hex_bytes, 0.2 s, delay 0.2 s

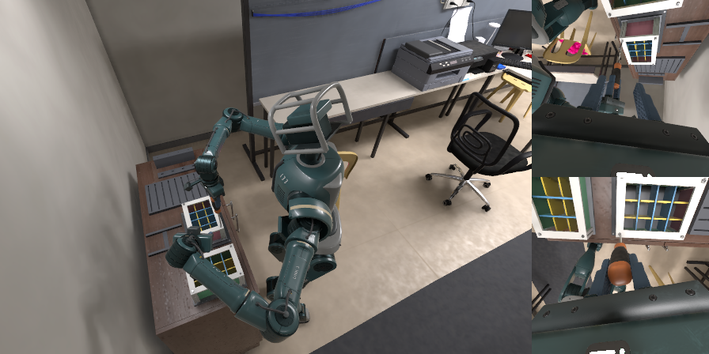R -209 896 722, 2 100 1, -61 1 79, 29. L -218 815 514, 4 71 71, -100 0 5, 46. Base. Camera 1975, 0 72 69, 100 1 0

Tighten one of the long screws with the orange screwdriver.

7F880880182C80BD49FF680080080080080080095D800800800
